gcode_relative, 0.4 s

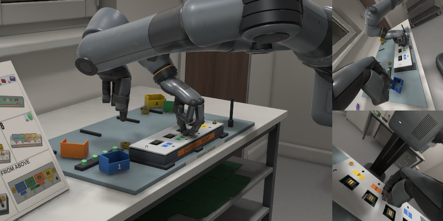R 454 55 65, -1 1 -100, -100 0 1, 6, tips 17 36 123, 25 59 124, 6 58 124, -14 42 57. L 486 327 156, 0 -1 -100, -46 89 -1, 0, tips 24 -43 81, 23 -47 124, 6 -44 75, -13 -40 67. Base. Camera -139 1297 476, 45 -85 -26, -88 -48 4

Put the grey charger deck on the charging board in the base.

T1 G91 G1 X-2.0 Y0.1 Z-1.1 A0.0 B0.0 C0.0 S0.0
T1 M100 (thumb) 1.0 -0.6 0.9
T1 M100 (middle) 0.0 -0.3 -1.1
